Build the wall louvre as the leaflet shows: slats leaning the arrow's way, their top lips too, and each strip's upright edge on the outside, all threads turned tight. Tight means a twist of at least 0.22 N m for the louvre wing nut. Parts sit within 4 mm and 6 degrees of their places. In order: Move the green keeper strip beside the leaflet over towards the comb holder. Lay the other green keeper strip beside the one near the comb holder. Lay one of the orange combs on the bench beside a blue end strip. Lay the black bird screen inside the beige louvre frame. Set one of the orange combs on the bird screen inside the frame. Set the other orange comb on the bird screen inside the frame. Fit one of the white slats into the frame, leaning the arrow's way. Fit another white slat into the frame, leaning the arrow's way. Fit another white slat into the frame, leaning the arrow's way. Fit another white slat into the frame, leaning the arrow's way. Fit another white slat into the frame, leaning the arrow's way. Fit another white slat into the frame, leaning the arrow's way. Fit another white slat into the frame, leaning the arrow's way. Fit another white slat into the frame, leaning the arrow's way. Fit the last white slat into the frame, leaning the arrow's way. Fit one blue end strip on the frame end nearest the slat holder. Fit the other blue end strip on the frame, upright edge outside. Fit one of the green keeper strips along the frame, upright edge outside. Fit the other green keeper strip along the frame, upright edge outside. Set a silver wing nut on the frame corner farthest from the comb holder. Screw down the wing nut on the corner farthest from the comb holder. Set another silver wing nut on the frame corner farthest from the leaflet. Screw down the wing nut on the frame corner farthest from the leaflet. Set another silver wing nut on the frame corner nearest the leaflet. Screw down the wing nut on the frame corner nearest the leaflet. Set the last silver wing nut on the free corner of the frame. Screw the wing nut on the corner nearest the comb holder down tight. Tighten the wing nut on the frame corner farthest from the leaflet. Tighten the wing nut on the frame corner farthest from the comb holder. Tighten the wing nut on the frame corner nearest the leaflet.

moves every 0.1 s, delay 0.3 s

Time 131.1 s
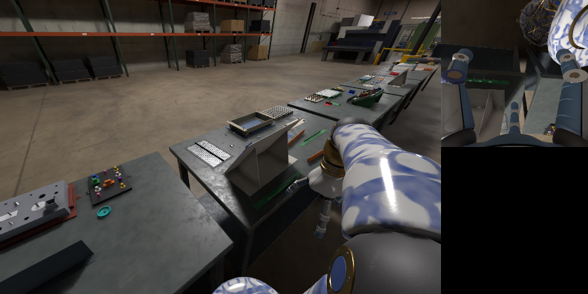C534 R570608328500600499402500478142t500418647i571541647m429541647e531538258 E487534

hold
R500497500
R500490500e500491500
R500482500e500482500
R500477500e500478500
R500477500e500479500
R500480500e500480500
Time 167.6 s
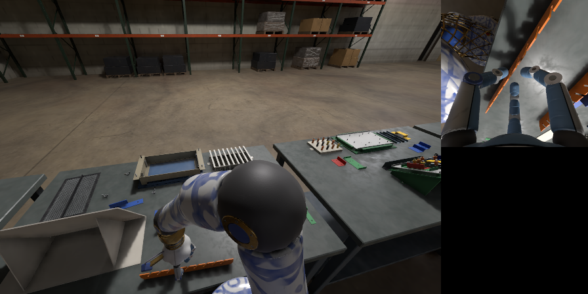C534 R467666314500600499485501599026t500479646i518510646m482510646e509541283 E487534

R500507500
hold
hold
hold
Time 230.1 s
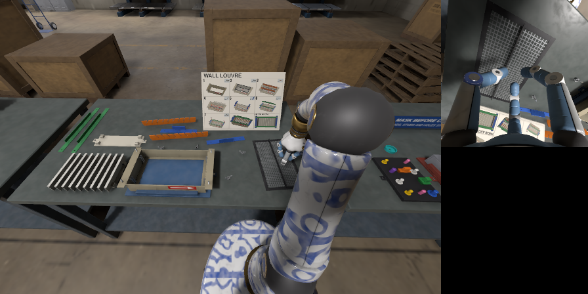C549 R571646361500600500400500497026t500479646i518511646m482510646e545541297 E500549

hold
hold
R499509507
R498518515
R498526522
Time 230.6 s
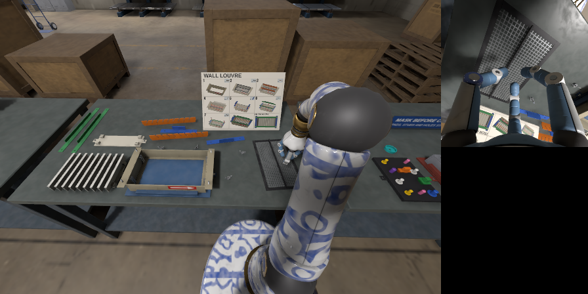C549 R572646362500600500400500492026t500479646i518511646m482510646e545541298 E500549

R498530524
R498531523
R498529521
R498524514
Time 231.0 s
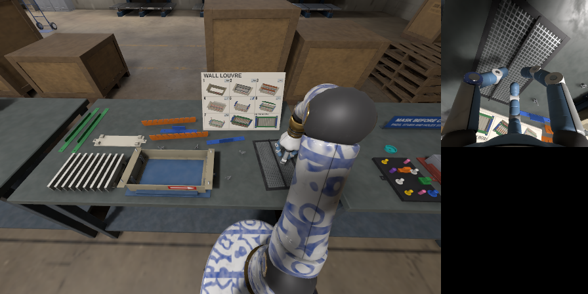C549 R572655369500600499400500492026t500479646i518511646m482510646e547547308 E500549

R499520507
R500516502501501501500
R500512501
R500507500501500500500
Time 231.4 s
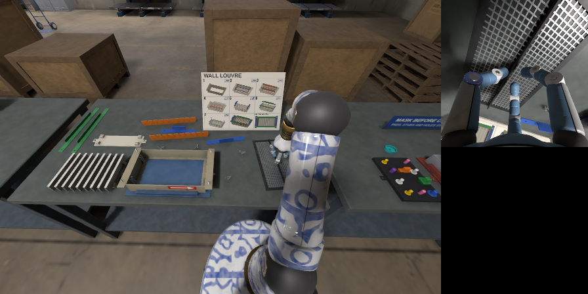C549 R571667376500600499400500492026t500479646i518511646m482510646e548554317 E500549

hold
hold
Rt500502500i499499500m502499500
Rt500504500i497498500m504498500
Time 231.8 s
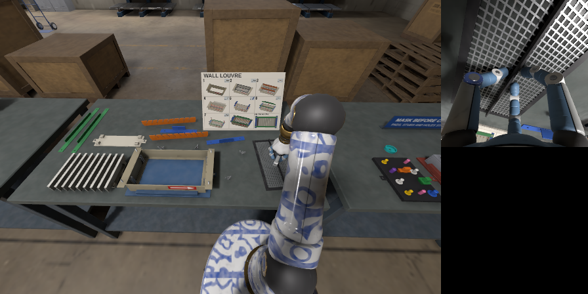C549 R571671377500600501400500493025t500479646i518511646m482510646e549556318 E500549

Rt500504500
Rt500504500i497498500m504498500
Rt500504500i497498500m504498500
Rt500504500i497498500m504498500
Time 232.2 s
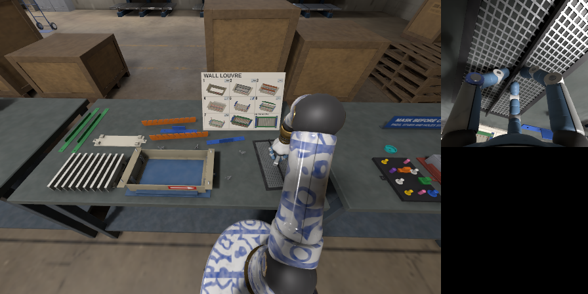C549 R571671377500600501400500493020t500482646i516509646m485509646e549556318 E500549

Rt500504500i497498500m504497500
Rt500504500i497498500m504497500
Rt500502500i497498500m504497500
Rt500499500i496498501m504497500
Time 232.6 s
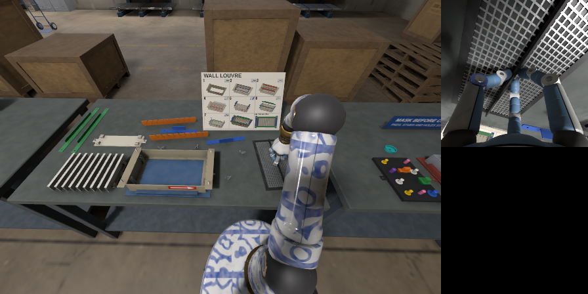C549 R571671377500600501400500493010t500487646i513507646m490506647e549556318 E500549

Rm505497500
Ri495498500
Ri495497499m504497499
Rt500504498i494497497m506496496
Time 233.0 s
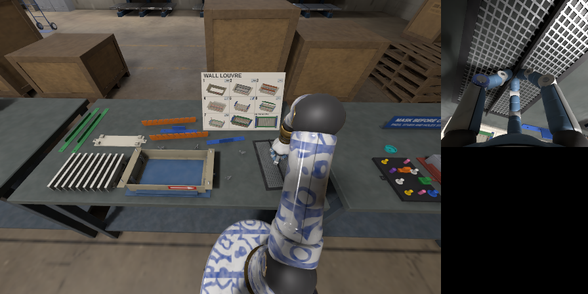C549 R571671377500600501400500493006t500486647i509505647m493504648e549556318 E500549

Rt500513493i484491489m517490488
Rt500521488i476486480m526485479
R500498500t500523486i473485477m528484475
R500488500
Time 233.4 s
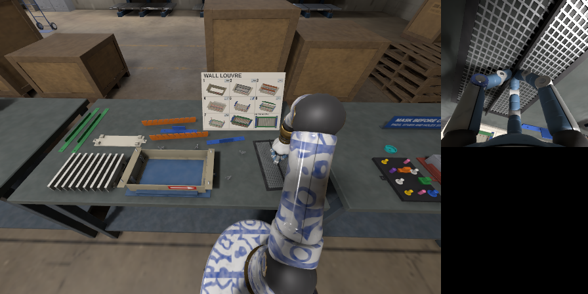C549 R571671377500600501400500493001t500487646i507503646m495503647e549556318 E500549

R500476500m527484476
R500467499
R500461500
R499453500e492485482
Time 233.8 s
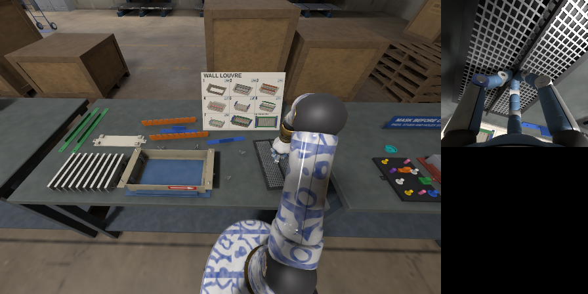C549 R571666377500600501400500493000t500488646i506503646m496503646e548554316 E500549

R494448499500498500500
R476455495500491500500
R458468490499485500500
R445486487499481500500
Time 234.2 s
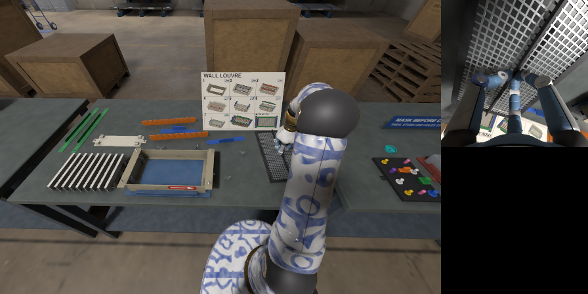C549 R569644376500600501400500490000t500488646i506503646m496502646e545547308 E500549

R439498486500479500500
R436504486500478500500
R437505486499478500500
R436504486499478500500t500521487
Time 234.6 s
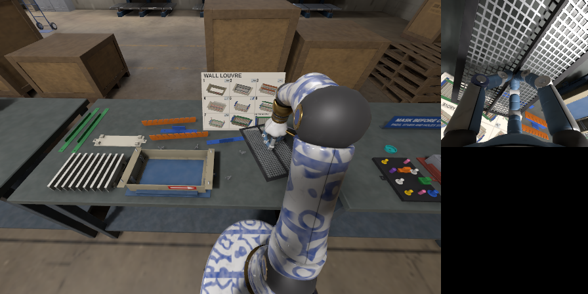C549 R545639371500600501407501462000t500488646i506503646m496503646e539541298 E500549

R437504485500478500500
R437504485500477501500
R438504486500478501500
R437504486500478500500
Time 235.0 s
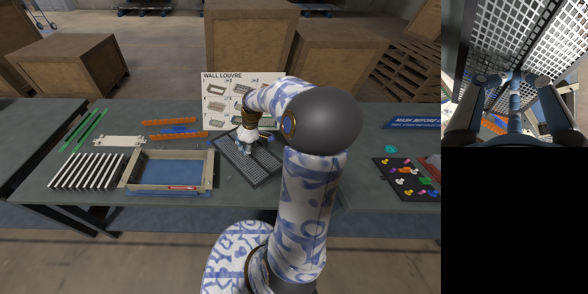C549 R520641365501600501423501437000t500488646i506503646m496502646e532539295 E500549

R436503485500478500500
R437504485499478501500e478507507
R438504486499478501500i474486478
R437504486500478501500
